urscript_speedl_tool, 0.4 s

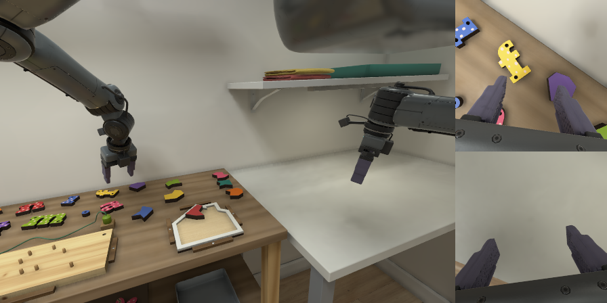R 383 266 606, -17 98 11, 57 0 82, 94. L -387 284 700, -32 89 33, 70 0 71, 67. Base. Camera 365, -1 29 96, 100 4 0

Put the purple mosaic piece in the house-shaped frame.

speedl(in_tool([0.000, 0.000, 0.000, 0.00, 0.00, 0.00]), a=5) # right
rq_move(0) # right
speedl(in_tool([0.020, 0.132, 0.040, 0.28, 0.01, -0.52]), a=5) # left
rq_move(74) # left
set_base([0.000, 0.000, 0.000])
